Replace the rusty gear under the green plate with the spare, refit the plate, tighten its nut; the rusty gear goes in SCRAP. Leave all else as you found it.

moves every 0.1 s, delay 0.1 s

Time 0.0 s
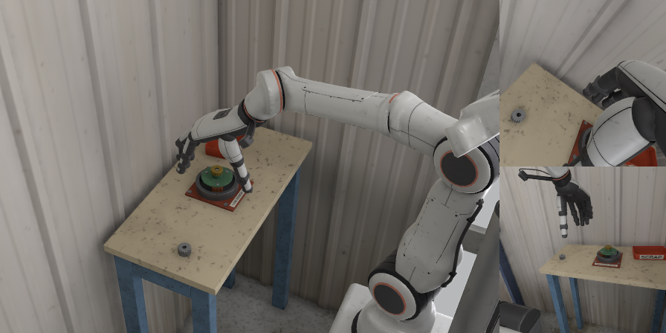C541 R488743515501600500409501542136t521485675i530648677m506649678r482650673l460647646e594660437

hold
Ri499500500m500497500
Ri497500500m500473498r500485502l500497502
Ri494500500m501437479r501441491l502469509
Ri493500499m502422446r502416458l509424494
Rm503443438r503427424l511413455
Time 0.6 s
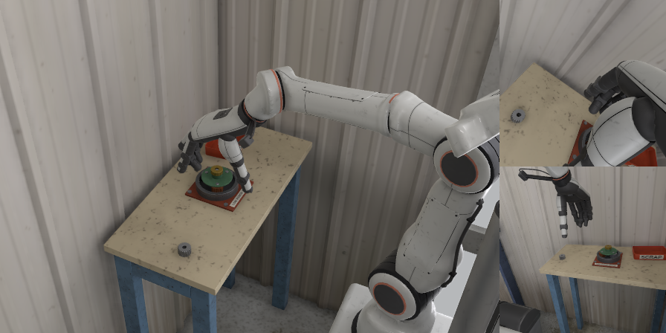C541 R488743515501600500409501542111t521484675i524647677m507586656r483591662l463611655e594660437

Rm502475455r501465432l506443432
Rm501495482r501493463l502483450
R500500500m500498491l501500480
Rm500500493r501501498l501502494
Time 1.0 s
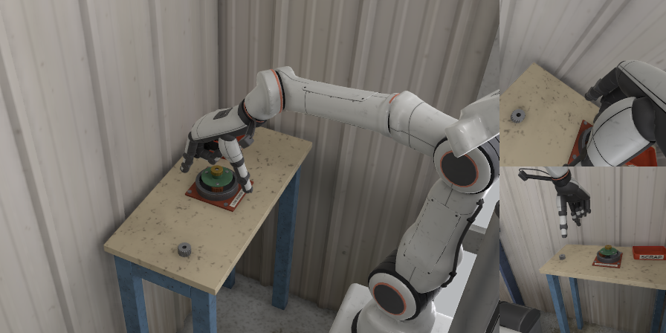C541 R488743515500600500409501542097t521484675i522643678m509562612r485556595l469554590e594660437

R500499500m500500495
Rl500501496e501504499
R501499500e501508499
R501499500e502512498
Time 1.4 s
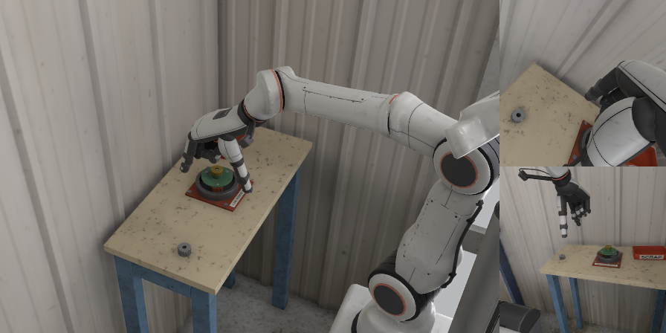C541 R487743515501600500409501542097t521484675i522643678m508562606r486557594l470555586e594660437

Re502515498
Re501517499
Re501518499
Re501520499
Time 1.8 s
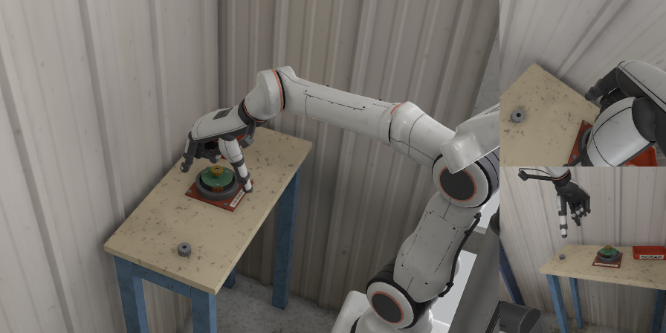C541 R488742515500600500409500542097t521484675i522643678m508562606r486557594l469555585e595669436

Re501520499
Re500520500
Re500519500
Re500516500
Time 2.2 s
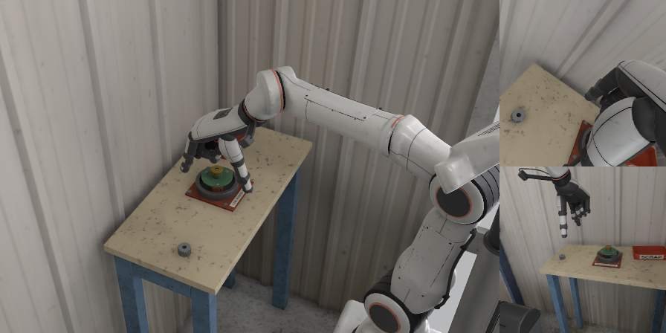C541 R487742515500600500409500542097t521484675i522643678m508562606r486557594l469555585e595675435

R501500500e500513500
Re500511500
hold
R500500500
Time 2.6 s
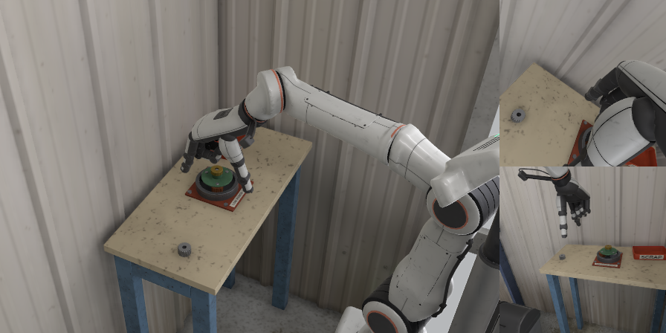C541 R488742515500600500409500542097t521484675i522643678m508562606r486557594l469555585e595682435

hold
hold
hold
R504499507500506500500t500501500i499501500
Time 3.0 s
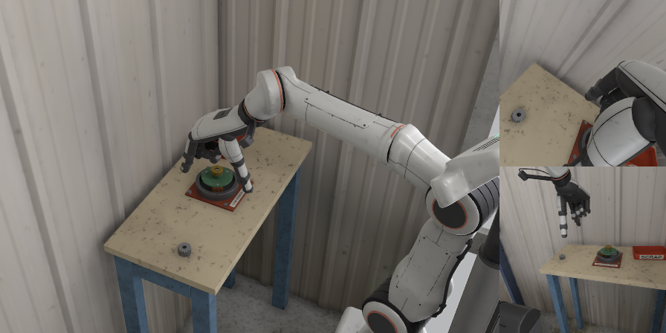C541 R488743515501600500409501542097t521484675i522643678m508562606r486557594l469555585e595682435

R508497516500513500500t500506501i499495500
R513494528500521500500t500511501i500490500
R518493538500529500500t500515501i500488500
R520492543500533500500t500514501i500489500
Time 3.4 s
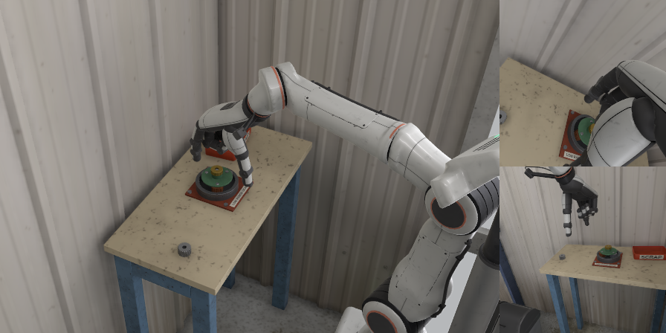C541 R492741524500600499422501563084t522493676i521635678m508562606r486557594l469555585e595682435

R519492541501531500500t500513500i500488500
R515494533502524499500t500512500i500488500
R510496521502516499500t500511500i500489500
R505498510501508499500t500511500i500488495
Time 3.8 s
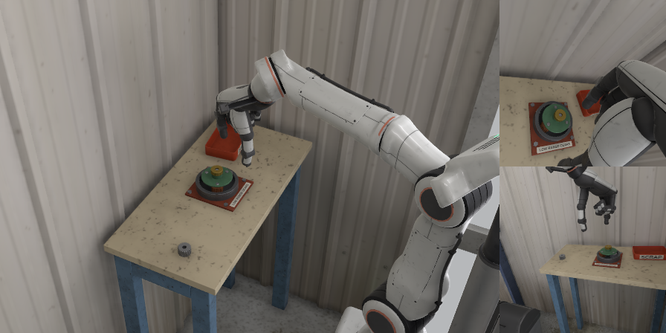C541 R499738541499600499456501590058t522511677i521619678m508562606r486557594l469555585e590681439

Rt500510499i500488489
Rt500509495i501488482
R500499500501500500500t500509489i502489483
R500499500t501509483i502491490
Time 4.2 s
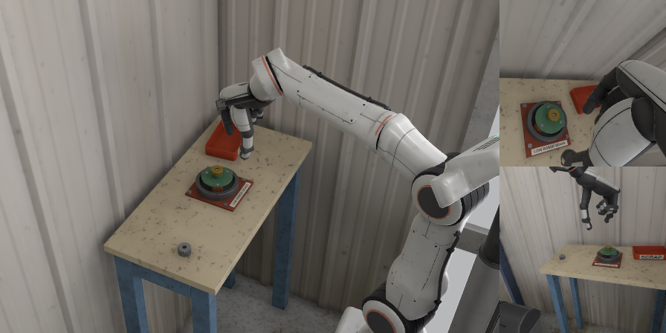C541 R500738541500600499458501591039t522522674i522604663m508562606r486557594l469555585e590681440

Rt500505488i501497496
Rt501504489i501498499
Rt501504494
Rt501504495
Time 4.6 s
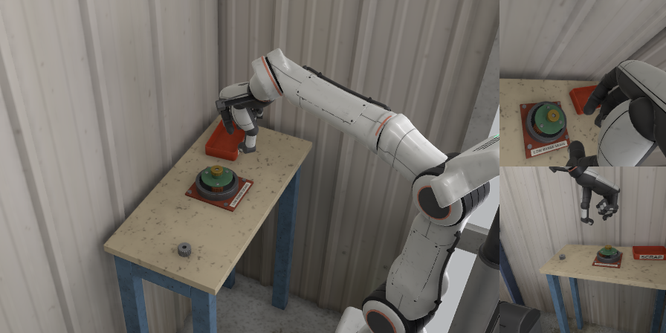C541 R499738541500600499458500591028t523530658i524598656m508562606r486557594l469555585e590681440

Rt501504498i500499500
Rt500503499
Rt500503500
R500500500500501500500t500503500i500498500m500500499r500500499l501500499
R499502501500505500500t500501500i499500500m501500500l501500500
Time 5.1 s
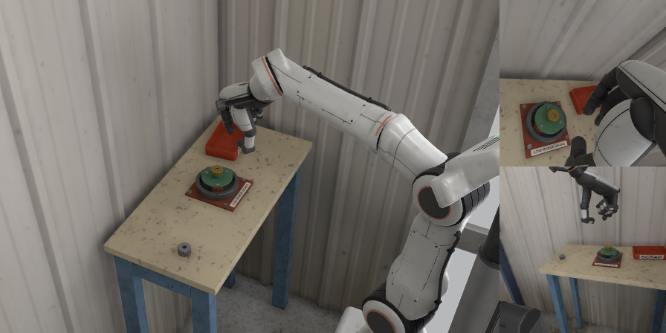C541 R499738541500600500458500591022t523535654i524597656m508562606r486557594l469555585e590681440

R497506503500510500500
R493512506500519500500i500501500m500500501
R490517508500527500500
R488520510500532500500
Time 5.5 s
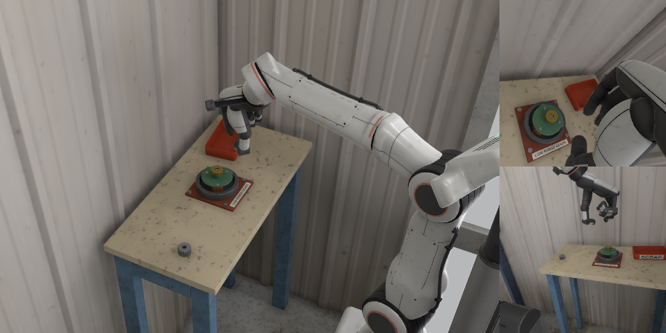C541 R497742543499600499479501598022t523536654i524597656m509562606r486557594l470555585e586681445

R487522511500535500500
R486523511500536499500
R487523511499536499500
R488522511499534499500
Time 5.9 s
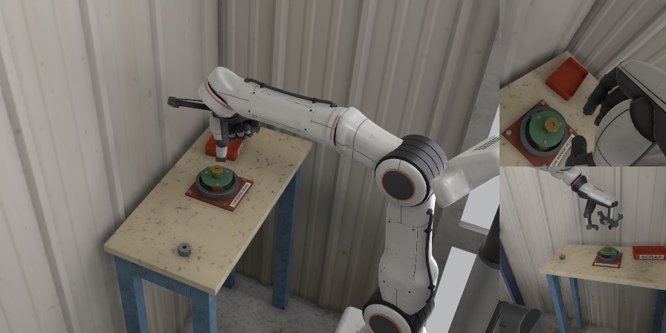C541 R492751548499600500532501595022t523536654i524597656m509562606r486557594l470555585e568683457

R489520510500531499500
R491516507500524499500
R494511504499516500500
R498504502499508500500
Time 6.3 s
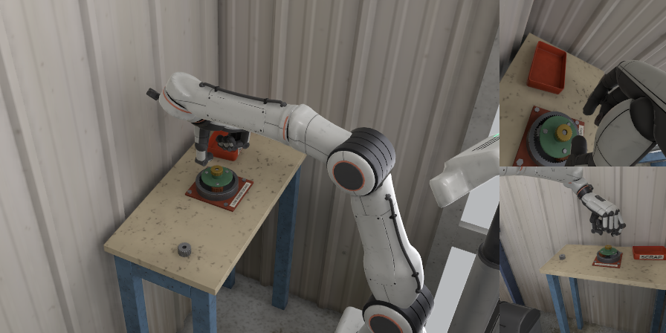C541 R488759552500600500566500575022t523536654i524597656m509562606r486557594l470555585e556688465

hold
hold
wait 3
R502499499
hold
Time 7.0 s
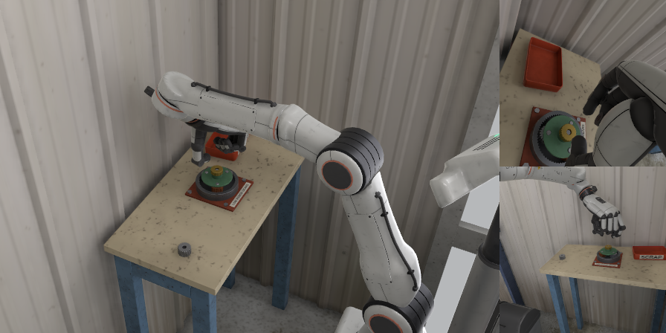C541 R487760552500600499571501570022t523536654i524597656m509562606r486557594l470555585e553690467

hold
hold
R502509501
R503520501500501500500
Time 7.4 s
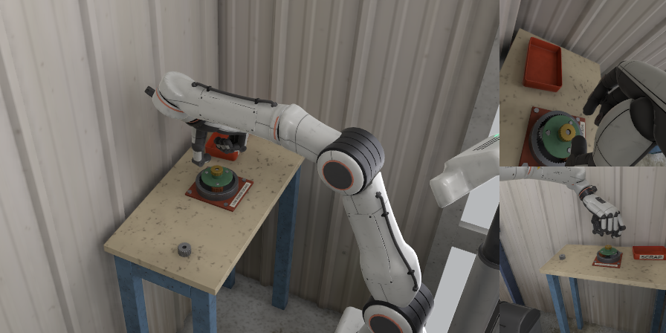C541 R487760552500600499571501570022t523536654i524597656m509562606r486557594l470555585e553689467

R503526501
R502524500
R501520500
R501514500
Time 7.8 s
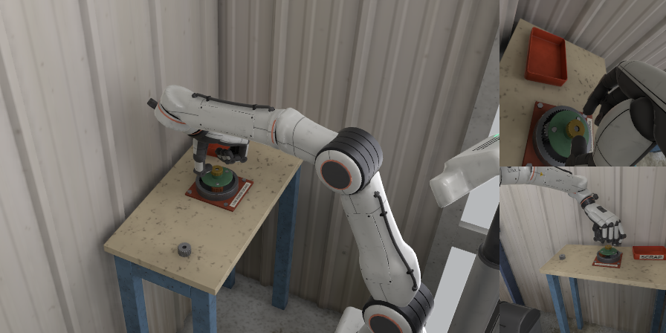C541 R488770553500600499572501570022t523536654i524597656m509562606r486557594l470555585e552690468

R501506500
R501501499
hold
hold
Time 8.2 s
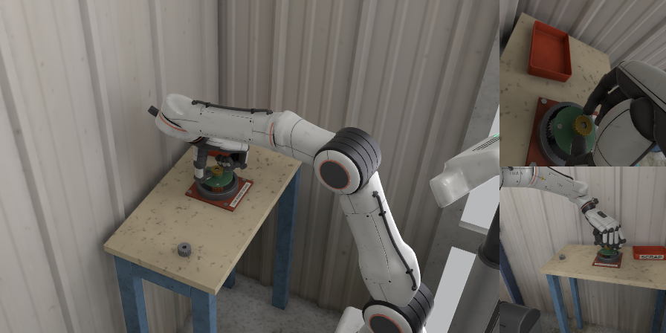C541 R488774553500600499572501570022t523536654i524597656m509562606r486557594l470555585e552690468

Rt501503500i500497500
Rt501509500i501492500
Rt500502500i500499500
Rt501505499i501495498m500500498r500500498l500500498
Rt501512495i502489494m500499495r500500496l501500496
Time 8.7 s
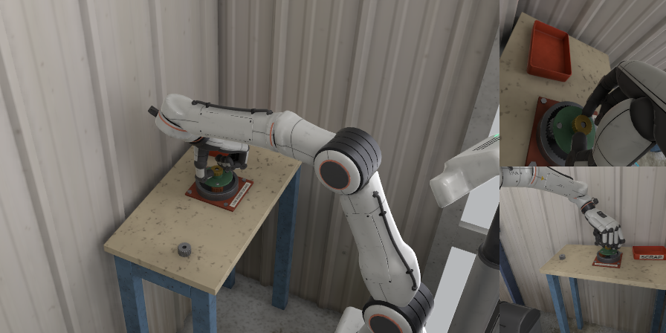C541 R488774552500600499572501570014t524542654i525592657m509562606r486557594l470555585e552690468

Rt502521492i503480491r500500496
Rt502521491i503482491m500500495r500500496l501501496
Rt503521491i504481491m500500495r500500496l501501496
R501499500501498500500r500501496
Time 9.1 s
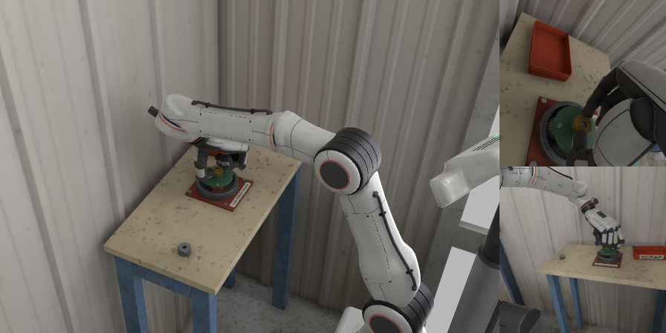C541 R488774552500600499572501570010t524544653i525589655m509561601r486557589l470556581e552690468

R501499501501488500500t503521491m500500496r500501496l500501497
R501499502500476500500i502480491m500500496r500501496l500501497
R501499502500464500500
R500499502500456500500m500500496r500501496l500501497
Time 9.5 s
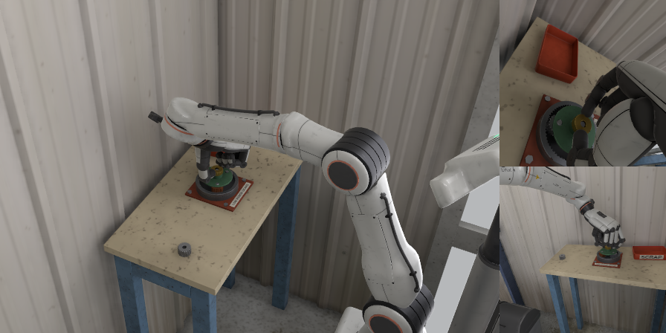C541 R488774552500600500558500582009t524545654i526590655m509561595r486558584l470557576e556688465

R501500502500454501500
R500500501500455501500i504480490m500501497r499501497l500501498
R500500501501462501500m500502498r499502498l500501498
R500500500501469501500
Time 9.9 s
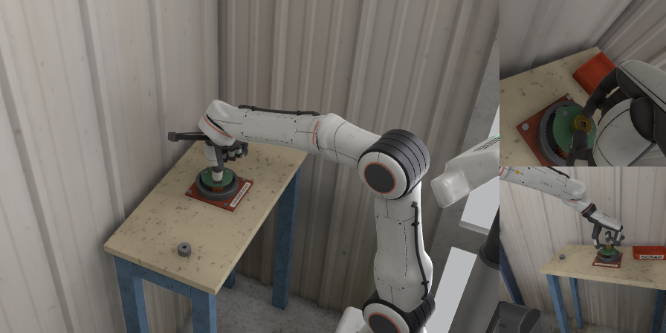C541 R488774553501600498494502600010t525544654i525589655m509561591r486558581l469558573e571682457

R499500500500474501500
R499500500500476501500
R499500500500477501500
R499501500500478501500
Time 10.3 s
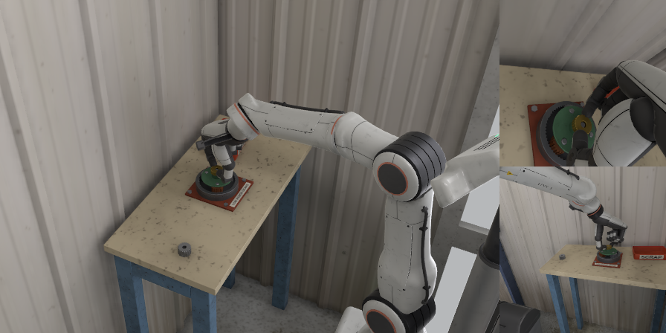C541 R488774553501600499449501586010t524545654i525589656m509563590r486560579l469559572e576682455

R499501500500479501500
R499501500500479500500
R499501500500478500500
R499501499499477500500
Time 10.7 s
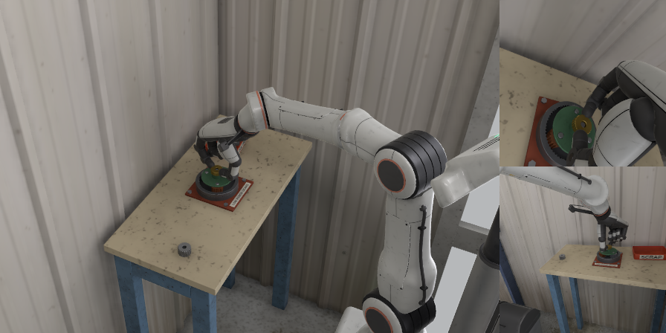C541 R488774554501600500426501568010t524544654i525589656m509563590r486560579l469559572e576682456

R499501499499476500500
R499501499499476501500
R499501499499474501500
R499501499499469500500
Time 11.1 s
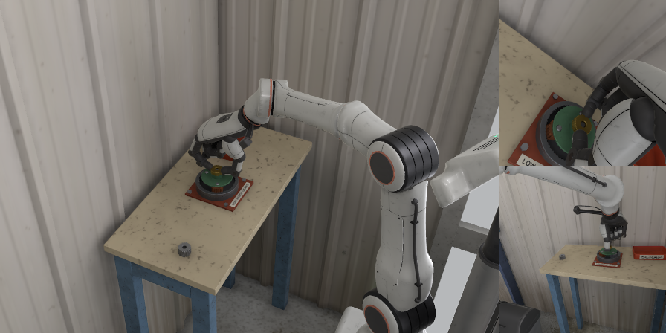C541 R488774554501600500407501537010t525544654i525589656m509563590r486560579l469559572e574683462

R499501498499466499500
R499501498499463499500
R499501498499458500500
R499501497498455499500
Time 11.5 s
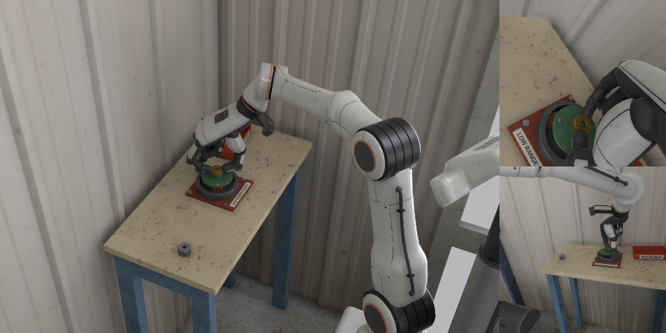C541 R487774554500600502402501478010t525544654i525589656m509563590r486560579l469559572e566689479

R499501497498456499500
R499502497498457499500
R500501497499463498500
R500501497499472498500
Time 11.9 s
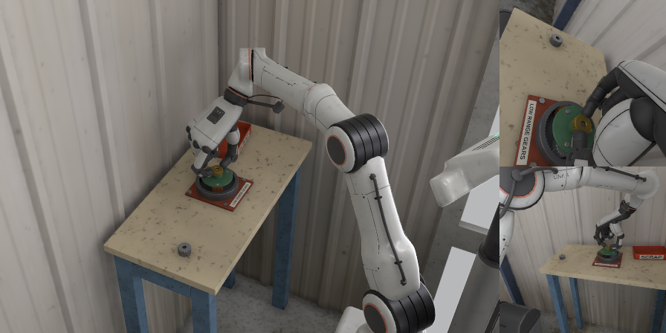C541 R486774554499600502431500427010t525544654i525589656m509563590r486560579l469559572e558698491

R500501497498485498500
hold
hold
Ri503481491m500501499r500501500
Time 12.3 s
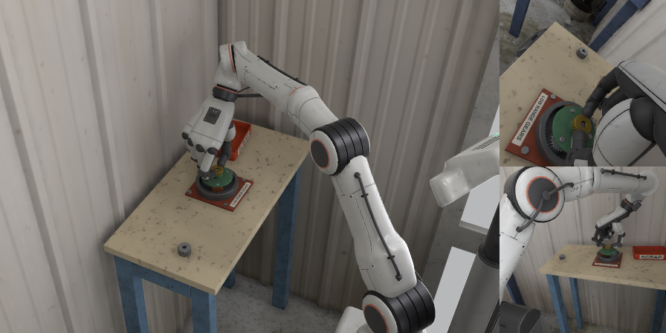C541 R486774554499600501453500412010t525544654i525589656m509563590r486560579l469559572e553705497

Rt501510496i502491496
R501501498500502499500t501500500i500499500m500499500r500499500
Rt500499500i500501500m500499501r500499500
R501501498500504499500t500499500i500502500
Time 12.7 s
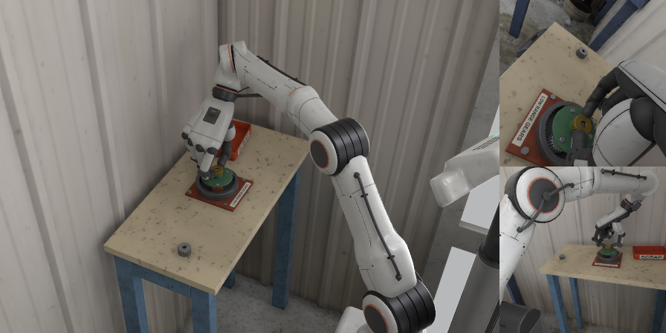C541 R486774554499600500452500412012t525543654i525589656m509564589r486560580l469559572e553705497

R502501499500513499500t500499500i500503500
R502500499500525499500t500497500i500504500
R502499499500535500500t499495501i499505500m500499506r500498503l500500504
R502498499500542501500t499494501m500499508r500498508l500498505
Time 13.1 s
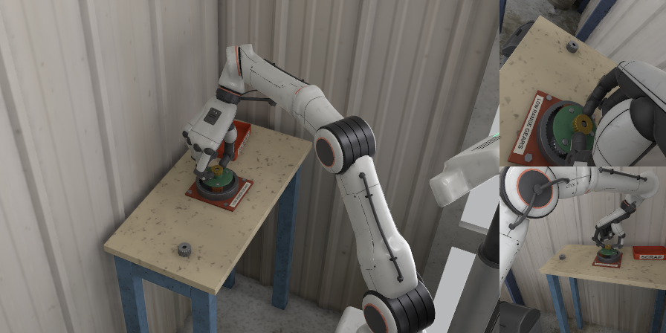C541 R486774554501600500430501428017t525540654i525593656m509563590r486559580l469559572e558698491

R503498500501544501500t499497500m500500509l501497509
R503498500501545501500i499501501m500500509l501498504
R502498499501543501500m500500507r500500503l501500502
R502497498502540501500t500501500m500500505r500500503l501500502
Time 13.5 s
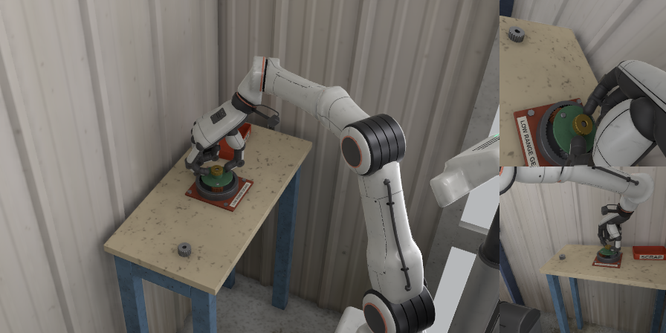C541 R487775554502600498401501486022t524536655i524597656m509562602r486557588l469556580e568687475

R502498498502536501500
R502498499502532501500r500500503
R502498499501527500500m500500501r500500503l500500503
R502498498501525500500r500500503
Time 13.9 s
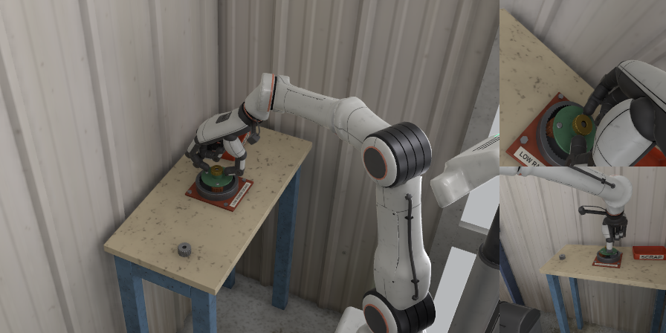C541 R487774554500600499406501533021t524537655i524597657m509562605r486557591l470556582e573683464

R501499498501525500500
R501499498501523500500l501499501
R500499499501522499500
R500498499501522499500
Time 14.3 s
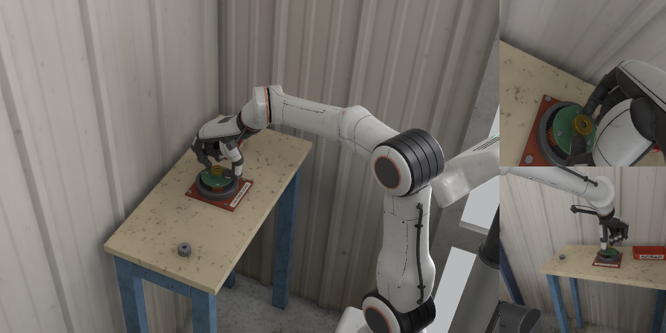C541 R488774554500600498424501565021t524537655i524597657m509562605r486557593l470556584e576682457

R500499499501522500500
R501499498501523500500
R501499498500524499500
R500498499501525499500
